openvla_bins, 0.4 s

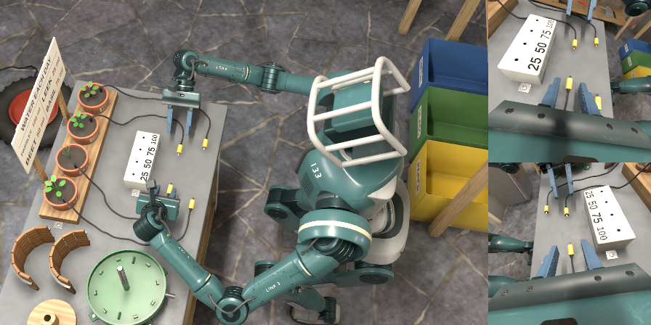R -196 -97 1835, -13 98 16, -99 -13 1, 43. L -225 82 1760, 10 -39 91, 98 18 -2, 35. Base. Camera 1659, 7 -47 -88

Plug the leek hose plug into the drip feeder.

128 128 128 128 128 128 100 132 128 157 128 127 126 73 128 128 128
